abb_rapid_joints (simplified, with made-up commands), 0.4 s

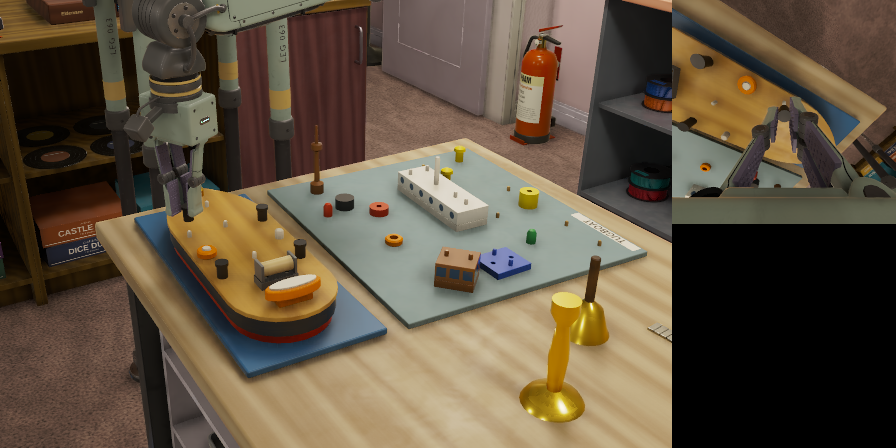R joints -16 109 92 101 72 85 -19, 639 -290 107, 0 1 -100, -90 -44 0, 14. Torso joints 584. Base. Camera 1593 -656 587, -75 47 -46, 53 85 0
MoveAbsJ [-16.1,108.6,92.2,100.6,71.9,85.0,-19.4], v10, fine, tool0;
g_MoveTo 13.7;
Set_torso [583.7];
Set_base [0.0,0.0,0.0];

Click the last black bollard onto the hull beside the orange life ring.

MoveAbsJ [-16.0,107.9,92.9,100.9,72.7,84.0,-19.8], v30, fine, tool0;
g_MoveTo 8.0;
Set_base [0.2,-0.1,0.0];
